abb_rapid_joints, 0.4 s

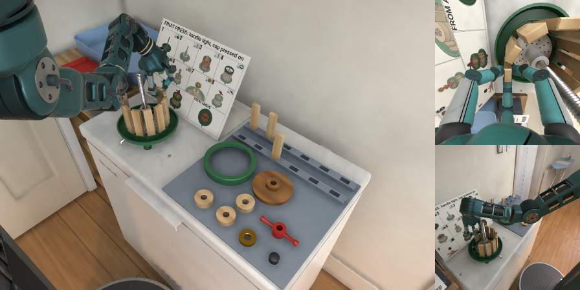R joints -53 46 60 -38 -90 -115, 468 398 135, 1 -2 -100, -95 31 -1, 10, tips 0 -14 152, 13 8 152, -10 6 151. Torso joints 759. Base. Camera 88 -459 789, 42 57 -71, 81 -59 1
MoveAbsJ [-53.0,45.7,59.5,-38.2,-90.2,-114.6], vmax, fine, tool0;
g_MoveTo 10.0;
Set_thumb [0.0,-13.9,152.0];
Set_index [13.0,7.5,151.7];
Set_middle [-9.6,5.5,151.2];
Set_torso [759.0];
Set_base [0.0,0.0,0.0];

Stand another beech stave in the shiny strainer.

MoveAbsJ [-53.0,46.4,62.7,-38.3,-93.3,-117.0], vmax, fine, tool0;
g_MoveTo 11.9;
Set_thumb [0.0,-14.2,151.0];
Set_index [13.1,7.1,150.9];
Set_middle [-9.2,5.9,150.2];
